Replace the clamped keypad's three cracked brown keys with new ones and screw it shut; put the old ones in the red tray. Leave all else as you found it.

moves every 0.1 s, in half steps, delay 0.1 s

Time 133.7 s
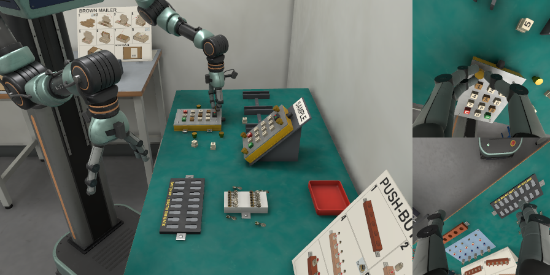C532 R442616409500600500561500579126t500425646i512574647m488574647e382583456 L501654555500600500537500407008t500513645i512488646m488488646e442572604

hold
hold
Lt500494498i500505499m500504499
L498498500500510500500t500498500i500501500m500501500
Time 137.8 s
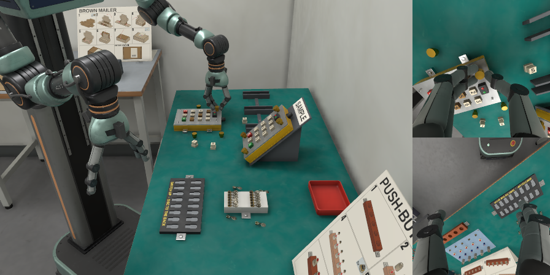C532 R442616409500600500561500580126t500425646i512574647m488574647e382583456 L501654556500600500589500454011t500514646i512487647m488487647e443572604

L498498500500486498500t500492497i500503498m500504498
L498498500500450498500t500490497i500504498m500505498
L498496502500408500500t500493498i500503499
L497496503500386500500
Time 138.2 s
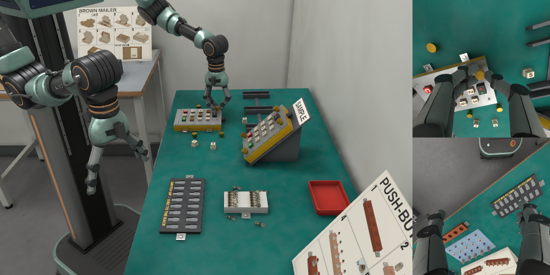C532 R442616409500600500561500580126t500425646i512574647m488574647e382583456 L501654556501600500595499470009t500513645i512488646m488487647e442572605

L497498503500382500500t500494497i500504498
L494498501500384500500t500493497i500505498m500506498
L494496501500386500500t500491496i500506498m500507497
L494496501500390500500i500505498
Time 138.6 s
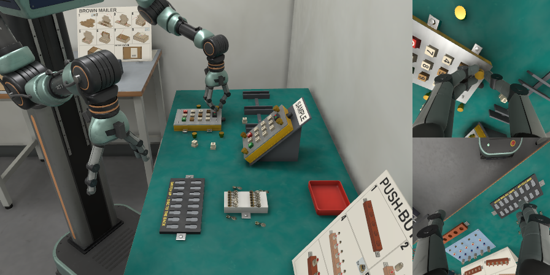C532 R442616409500600500561500580126t500425646i512574647m488574647e382583456 L501654556500600500585500553008t500513645i512488646m488487647e442571605

L496498501498390500500
L496496499500390500500
L494496499500388500500
L496496499500388500500
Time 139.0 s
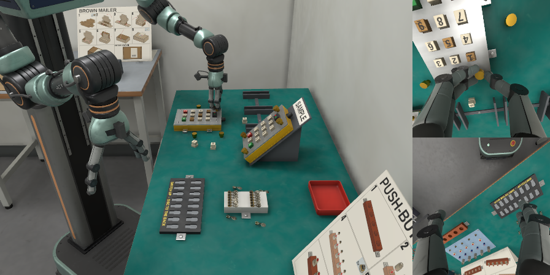C532 R442616409500600500561500580126t500425646i512574647m488574647e382583456 L501654557500600500518500598008t500513645i512488646m488487646e442571605

L496496499500384500500
L495496497500382500500
L495496497500382498500
L497496497500384498500
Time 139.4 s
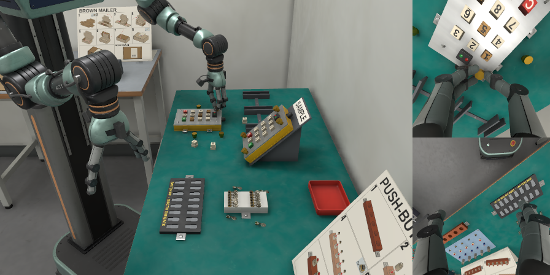C532 R442616409500600500561500580126t500425646i512574647m488574647e382583456 L500654556500600500429500571008t500513645i512488646m488487646e442571605

L497496497500384500500
L498496498500382500500
L500496498500384500500
L500496498500382500500
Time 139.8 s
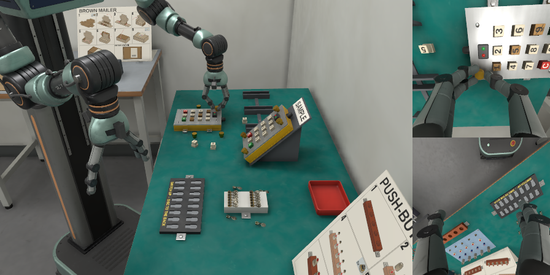C532 R442616409500600500561500580126t500425646i512574647m488574647e382583456 L500654556500600500400500503008t500513645i512488646m488487646e442571605

L500496498500384498500
L500498498500382498500
L500498500500382500500
L500496500500382500500
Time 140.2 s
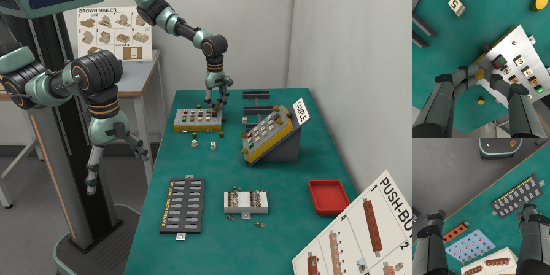C532 R442616409500600500561500580126t500425646i512574647m488574647e382583456 L500654555500600500433500426008t500513645i512488646m488487646e442572604

L500496500500384500500
L500496500500384500500
L500496502500384500500
L498496502500412500500
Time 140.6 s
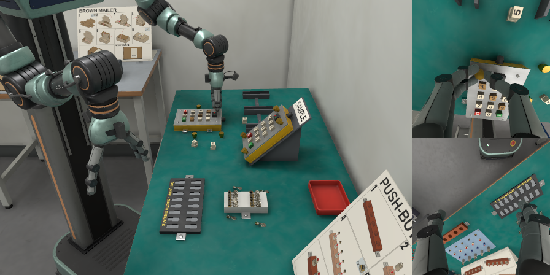C532 R442616409500600500561500580126t500425646i512574647m488574647e382583456 L501654555500600500514500401008t500513645i512488646m488487646e442572604

L498498500500462500500
hold
hold
Lt500494498i500503499m500505499
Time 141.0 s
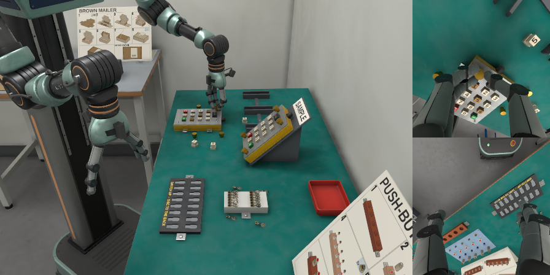C532 R442616409500600500561500580126t500425646i512574647m488574647e382583456 L501654555500600500552500414008t500513645i512488646m488487646e443572604

L496496501500510498500t500498500i500501500m500501500
L496496501500550498500t500501500i500499500m500499500
L496496499500592500500t500502500i500498500m500498500
L496494499502614500500t500503499i500497499m500496499
